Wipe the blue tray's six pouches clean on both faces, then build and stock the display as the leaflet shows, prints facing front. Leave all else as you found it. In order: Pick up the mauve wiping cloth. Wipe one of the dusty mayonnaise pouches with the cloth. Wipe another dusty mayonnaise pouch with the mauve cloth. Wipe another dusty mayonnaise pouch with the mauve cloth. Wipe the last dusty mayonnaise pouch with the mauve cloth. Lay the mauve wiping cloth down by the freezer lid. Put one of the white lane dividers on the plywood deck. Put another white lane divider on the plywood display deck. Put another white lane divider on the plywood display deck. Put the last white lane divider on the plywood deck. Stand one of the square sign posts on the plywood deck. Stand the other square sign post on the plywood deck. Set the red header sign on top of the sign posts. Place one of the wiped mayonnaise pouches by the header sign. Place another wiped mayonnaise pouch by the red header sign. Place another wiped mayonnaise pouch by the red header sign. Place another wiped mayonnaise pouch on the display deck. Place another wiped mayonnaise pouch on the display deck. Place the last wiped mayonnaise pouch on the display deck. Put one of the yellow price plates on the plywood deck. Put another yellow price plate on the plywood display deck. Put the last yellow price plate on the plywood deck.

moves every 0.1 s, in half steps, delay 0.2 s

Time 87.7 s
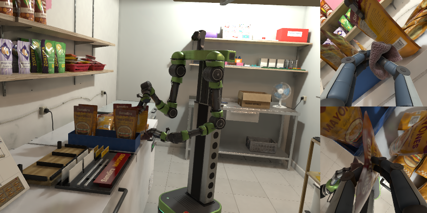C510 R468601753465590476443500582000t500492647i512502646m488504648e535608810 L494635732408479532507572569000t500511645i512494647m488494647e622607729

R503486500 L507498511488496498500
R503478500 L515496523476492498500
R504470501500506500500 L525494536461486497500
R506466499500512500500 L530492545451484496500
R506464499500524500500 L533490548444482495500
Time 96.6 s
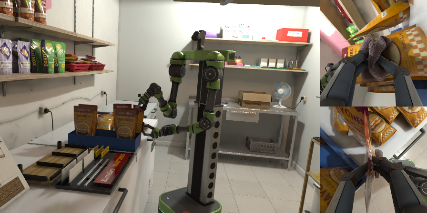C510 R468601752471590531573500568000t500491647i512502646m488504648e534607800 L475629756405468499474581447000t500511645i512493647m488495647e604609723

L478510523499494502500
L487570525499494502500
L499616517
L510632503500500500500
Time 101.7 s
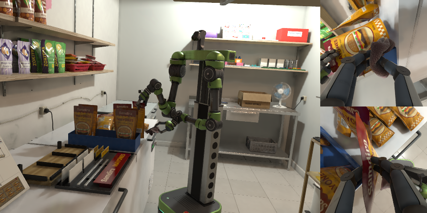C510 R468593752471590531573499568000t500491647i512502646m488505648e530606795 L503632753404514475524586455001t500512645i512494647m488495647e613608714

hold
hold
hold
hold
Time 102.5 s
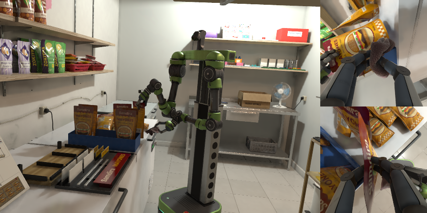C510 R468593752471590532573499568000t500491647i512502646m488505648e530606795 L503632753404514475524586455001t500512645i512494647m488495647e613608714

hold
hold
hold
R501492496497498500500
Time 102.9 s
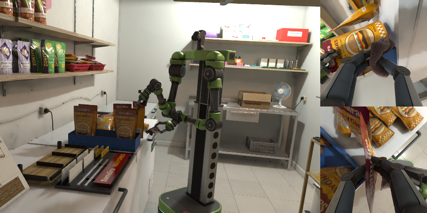C510 R468593752471590532573499568000t500491647i512502646m488505648e530606795 L503632753404514475524586455001t500512645i512494647m488495647e613608714

R496490489497494500500
R488476480499484502500
R477458471500472500500
R464444465500460500500
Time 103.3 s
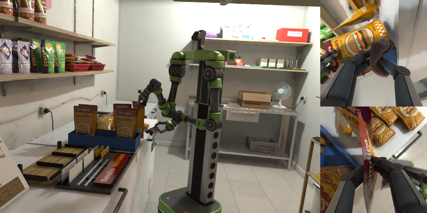C510 R467592751470591530571500571000t500491647i512502646m488505648e529605794 L503632753404514475524586455001t500512645i512494647m488495647e613608714

R450438464500452500500
R433434465499448502500
R416430470499446502500
R401426475497448500500
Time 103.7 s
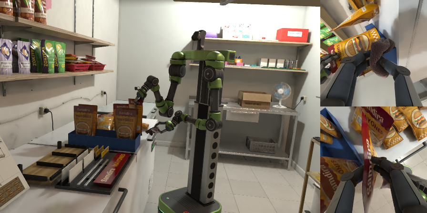C510 R459584745464591522551499586000t500492647i512502646m488505648e521602788 L503632753404514475524586455001t500512645i512494647m488495647e613608714

R390426482497452500500
R383432491499460502500
R380442494499470502500
R387458490499482502500
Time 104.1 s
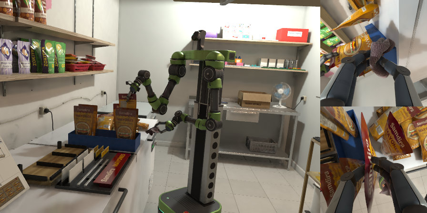C510 R441573741460591511525499597000t500492647i512502646m488505648e505594782 L503632753404514475524586455001t500512645i512494647m488495647e613608714

R396474479
R411486460
R425492443
R440504422
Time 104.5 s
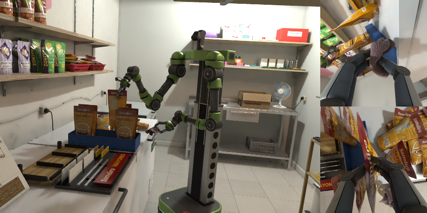C510 R422569738459591508517499598000t500492647i512502646m488505648e493586780 L503632753404514475524586455001t500512645i512494647m488495647e613608714

R454518405
R470538392
R484552388
R493562396
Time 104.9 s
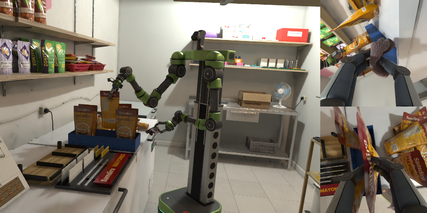C510 R412573723459591508517499598000t500491647i512502646m488505648e489580775 L503632753404514475524586455001t500512645i512494647m488495647e613608714

R498564408
R500564425
R503562440
R503552458
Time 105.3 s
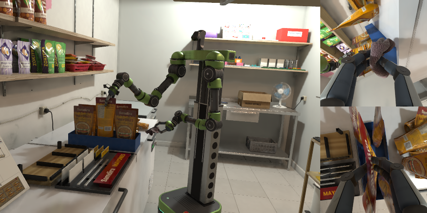C510 R409585707459591508517499598000t500491647i512502646m488505648e491578769 L503632753404514475524586455001t500512645i512494647m488495647e613608714

R504540473
R504530485
R505524494
R506522499
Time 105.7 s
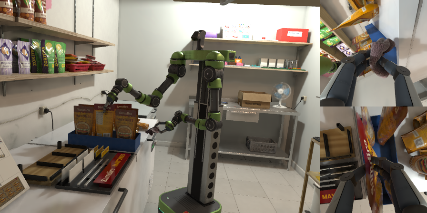C510 R409594702459591508518499598000t500491647i512502646m488505648e493579768 L503632753404514475524586455001t500512645i512494647m488495647e613608714

R504520501
R504512501
R504502501
hold
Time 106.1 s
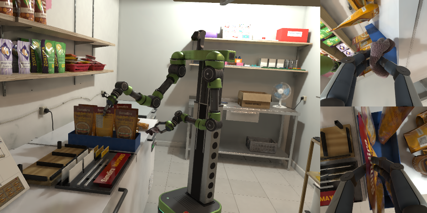C510 R409599701458591508517499598000t500491647i512502646m488505648e494580769 L503632753404514475524586455001t500512645i512494647m488495647e613608714

hold
hold
hold
R504496501
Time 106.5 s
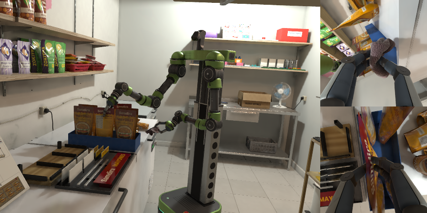C510 R409599701458591508517500598000t500491647i512502646m488505648e494581769 L503632753404514475524586455001t500512645i512494647m488495647e613608714

R503508503t500521489
Rt500511493i500498497m500493495
R503504503t500492497i500515500m500511498
Rt500485499i500522501m500518498
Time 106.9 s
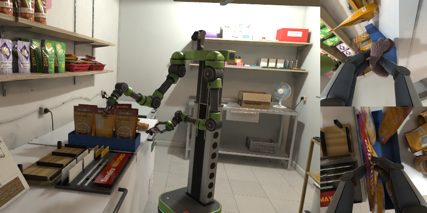C510 R409600701458591508517500598000t500492647i512502646m488505648e495581770 L503632753404514475524586455001t500512645i512494647m488495647e613608714

Rt500477500i500521501m500524499
Rt500480501i500519501m500520500
Rt500489500i500511500m500511500
Rt500497500
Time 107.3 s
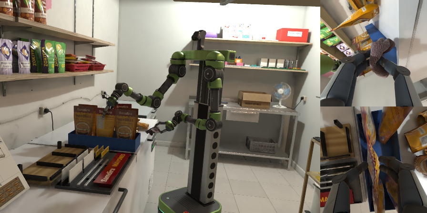C510 R409600701458590507517500598036t500472645i512524647m488527646e495581770 L503632753404514475524586455001t500512645i512494647m488495647e613608714

Ri500502500m500500501
Rm500499500
hold
hold
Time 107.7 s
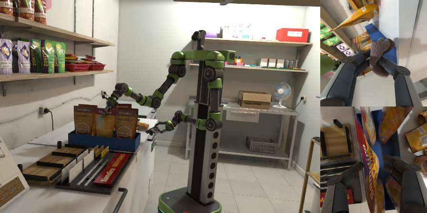C510 R409600701458591508517500598044t500469645i512530647m488530647e495581770 L503632753404514475524586455001t500512645i512494647m488495647e613608714

hold
hold
hold
R507474501
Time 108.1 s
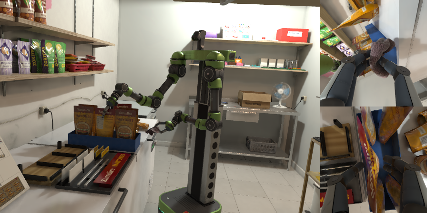C510 R409600701458591508517500598044t500469645i512530647m488530646e495581770 L503632753404514475524586455001t500512645i512494647m488495647e613608714

R514446499
R521414497
R525396498
R528384497
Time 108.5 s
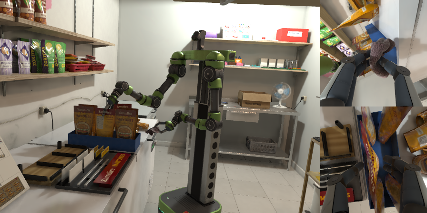C510 R411594701458591508517500598044t500469645i512530647m488530646e494580768 L503632753404514475524586455001t500512645i512494647m488495647e613608714

R536386501t500503500i500497500m500497500
R558408514500498500500t500504499i500497499
R585436529t500503500i500497500
R608466545501496498500t500504499i500496499m500497499
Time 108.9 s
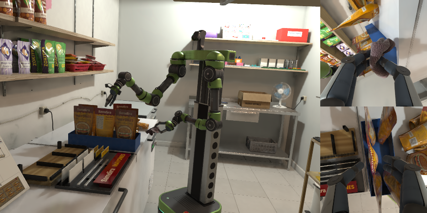C510 R416576701458590507517500599040t500471645i512528647m488528646e493575764 L503632753404514475524586455001t500512645i512494647m488495647e613608714

R620486552501496498500t500499500i500501500m500500501
R623498555501494498500t500499500i500500501m500501500
R619504554i500501501
R602504546501496498500
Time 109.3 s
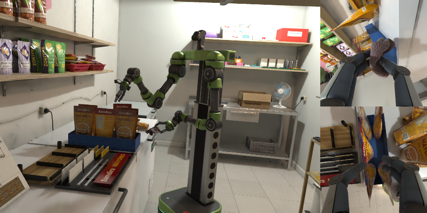C510 R437571710458590506514500599038t500472645i512527647m488527647e501583767 L503632753404514475524586455001t500512645i512494647m488495647e613608714

R579504536
R549502522501498498500
hold
Rm500499500
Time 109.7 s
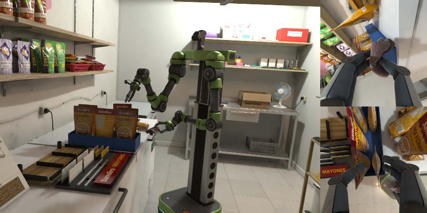C510 R450572715458591505512500599038t500472645i512527647m488528646e508589771 L503632753404514475524586455001t500512645i512494647m488495647e613608714

hold
hold
hold
R503520503
R503544503
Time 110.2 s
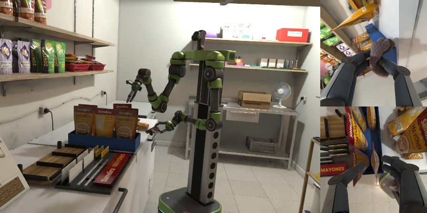C510 R450572715458591505512500599038t500472645i512527647m488527646e508590771 L503632753404514475524586455001t500512645i512494647m488495647e613608714

R503572503500498500500
R503586503t500503500i500496499m500496500
R505588504499498502500t500502500i500497499m500498500
R505580504t500507498i500493498m500494499
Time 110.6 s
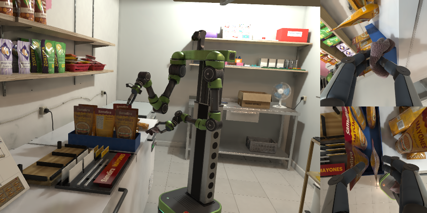C510 R450582715458591505512500599037t500472645i512527647m488526646e512594776 L503632753404514475524586455001t500512645i512494647m488495647e613608714

R503570503t500500501i500499500m500499500
R502560501t500506499i500496499m500495499
R502554501t500500501i500501501m500500501
R502546501t500503499i500498500m500497500
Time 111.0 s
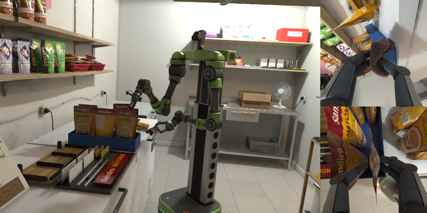C510 R450595715458591505511500599029t500476645i512523646m488522646e517599782 L503632753404514475524586455001t500512645i512494647m488495647e613608714

R502530501t500498501i500501501m500502501
hold
hold
Rt500503500i500497500m500496500
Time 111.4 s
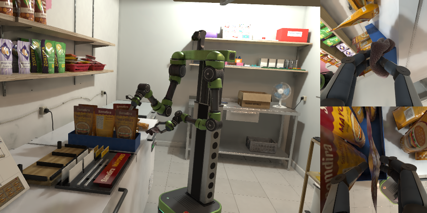C510 R450601715458591505511500599028t500477645i512522646m488522647e520600785 L503632753404514475524586455001t500512645i512494647m488495647e613608714

Rt500505500i500495500m500495500
Rm500495500
Rt500505500i500495500m500495500
Rt500505500i500495500m500495500
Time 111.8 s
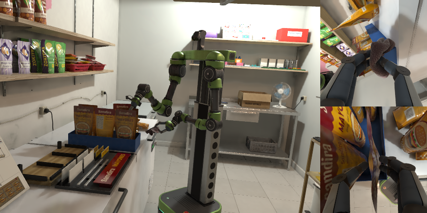C510 R450601715458591505511500599020t500481645i512518646m488518647e520601785 L503632753404514475524586455001t500512645i512494647m488495647e613608714

Rt500505500i500495500m500495500
Rt500505500i500495500m500495500
Rt500505500i500495500m500495500
Rt500505500i500495500m500494500
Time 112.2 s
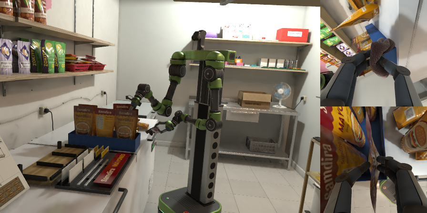C510 R450601715458591505511500599011t500486645i512514647m488513647e520600785 L503632753404514475524586455001t500512645i512494647m488495647e613608714

Rt500505500i500495500m500494500
Rt500505500i500495500m500493499
Rt500506500i500495500m500493499
Rt500507499i500494500m500493499
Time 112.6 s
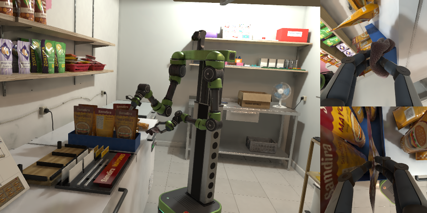C510 R450601715458591505511500599003t500489646i512509647m488509648e520600785 L503632753404514475524586455001t500512645i512494647m488495647e613608714

Rt500508499i500494500m500493499
Rt500503499i500493499m500493499
Rt500509496i500493497m500492497
Rt500516492i500488494m500486493
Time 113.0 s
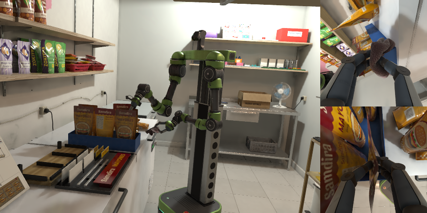C510 R450601715458591505511500599000t500492647i512505648m488506649e520600785 L503632753404514475524586455001t500512645i512494647m488495647e613608714

Rt500522489i500484492m500482491
hold
Rt500521489
hold
hold
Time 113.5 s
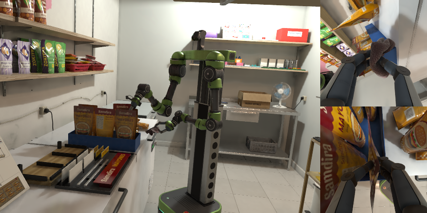C510 R450601715458591505511500599000t500493646i512506648m488507649e520600785 L503632753404514475524586455001t500512645i512494647m488495647e613608714

hold
Ri500482491
R502496501 L503500500503500500500
R504486501t500518491 L503500497509504502500
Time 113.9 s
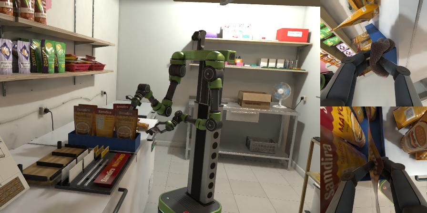C510 R450601715458591505511500599000t500495645i512508649m488508649e520601785 L503632753404514475524586455001t500512645i512494647m488495647e613608714

R504468501 L502500494519510505500
R503440500 L502502491528516507500
R502412501 L502502488536520509500
R502378507 L505502488541524510500
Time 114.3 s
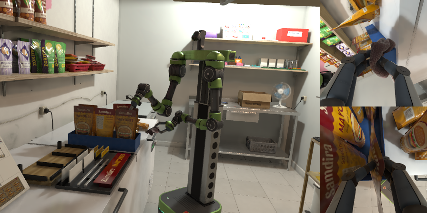C510 R450599716458591505511500599000t500497644i512510650m488510650e519600784 L503632752403514479522589460001t500512645i512494647m488495647e616607711

R506360518 L505500488542524512500
R506366534 L505500488542524512500
R506390549 L505502488542524512500
R511432566 L503502490542524512500
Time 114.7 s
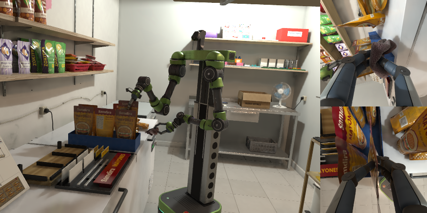C510 R450578717458591504511500599000t500496645i512509649m488509650e511594776 L503633750401511497512598482001t500512645i512494647m488495647e627604707

R515464580 L502502488542524512500
R527486590 L497502485542522512500
R538496599500498500500 L495502478544520510500
R549510598500488500500 L490502471545518508500
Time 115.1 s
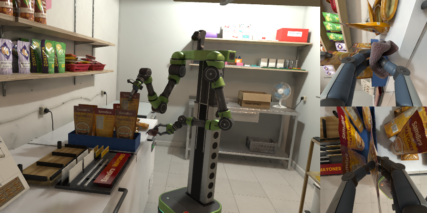C510 R452571727458591504511500599000t500495646i512509649m488509650e508593777 L503633749401506511506600502000t500512645i512494647m488495647e637602710

R555530594501478498500 L485502467545518508500
R556564583503468500500 L482502465546516507500
R555592569503462500500 L478500464546516507500
R550602552500456500500 L478500464549516507500
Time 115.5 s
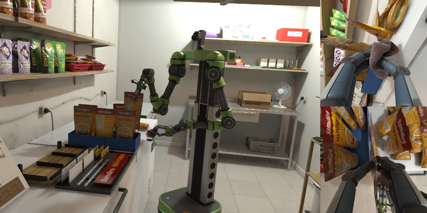C510 R459574743458591501503501600000t500495646i512508649m488509650e515601790 L501635744402498521504596527000t500512645i512494647m488494647e639602721

R546592538500452500500 L479500462549516507500
R535568526498450499500 L479500462549516507500
R526544516500450500500 L481500463545516506500
R514520509500452500500 L484500469537512505500
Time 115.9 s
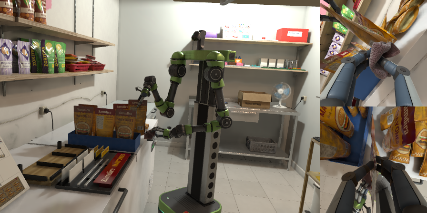C510 R467591751458590491478500598000t500495646i512508649m488509650e531608807 L497635738405489528505586551000t500512645i512494647m488494647e631605728

R506504505500456500500 L488500477527510504500
R503496503500462500500 L493500486
R503496503500468500500
R505502504 L503498500503500500500
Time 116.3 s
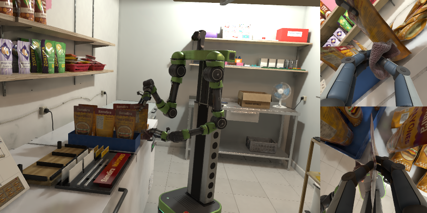C510 R468596753463591480452500588000t500495646i512508649m488508650e532608809 L494635733407480531507574567000t500511645i512494647m488494647e623607729

R505510504500490500500
R504518501
R504518501
R504510501
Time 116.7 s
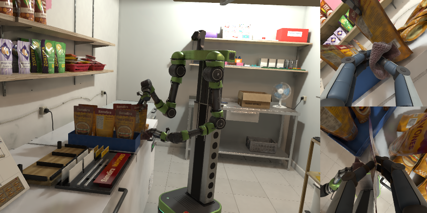C510 R468598753465591476443500582000t500495646i512508649m488508650e533608809 L494635733407479531507573568000t500511645i512494647m488494647e622607729

hold
hold
hold
hold
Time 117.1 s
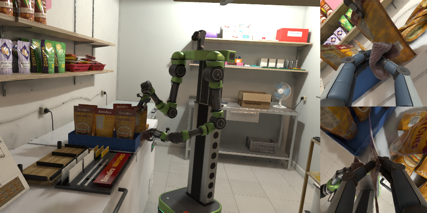C510 R469600753465591476443500582000t500495646i512509649m488508650e534608810 L494635733407479531507573568000t500511645i512494647m488494647e622607729

hold
hold
hold
L485508506505502504500
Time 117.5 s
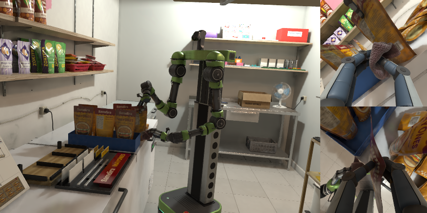C510 R469600753465591476443500582000t500495646i512508649m488508649e534608810 L494635733407479531507573568000t500511645i512494647m488494647e622607729

L466518513506506508500
R502494501 L441532521510510513500
L427536528511512515500
L425530531510512513500
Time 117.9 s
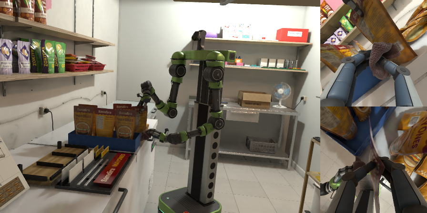C510 R469600753465591476443500582000t500497644i512508649m488509650e534608810 L489638734409475533506571570000t500511645i512494647m488494647e616608726

L432518532506512508500
R504496501 L445504529503510505500
L457490527502510501500
L465458518500510500500
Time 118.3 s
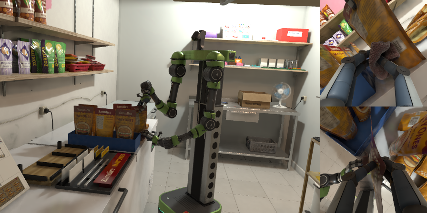C510 R468600753465591476443500582000t500498644i512509649m488510651e534608810 L477642739413468538506568573000t500511645i512494647m488494647e600609722

L468424510500512500500
L478388511500506500500
L492372519500498500500
Rm500478489 L511396527500488500500
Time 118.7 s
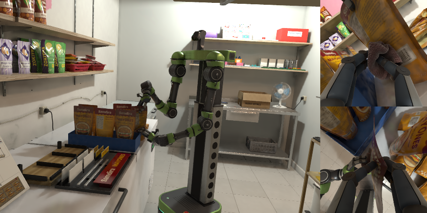C510 R468600753465591476443500582000t500499644i512510650m488510650e534608810 L472632742415468542510568573000t500511645i512494647m488494647e597608721

Rt500514493 L527438530502482501500
L534508525502480501500
L533568517502484501500
L520616504500492500500
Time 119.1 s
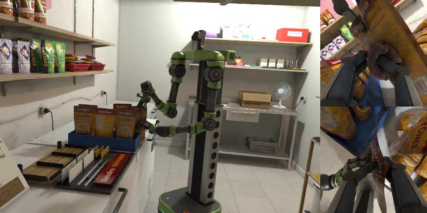C510 R469600753465591476443500582000t500499643i512511650m488510651e534608810 L474620746412468535504568573000t500511645i512494647m488494647e606609723

L506632492500502500500
L488606483500510500500
L477560478500518500500
L472488480500520500500
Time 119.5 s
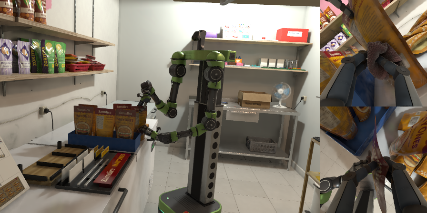C510 R469600753465591476443500582000t500500643i512511650m488511651e534608810 L476639745412467534503568574000t500511645i512493647m488494647e602609723

L473426486498516499500
L483382499
L496366515500498500500
L514392524500488500500
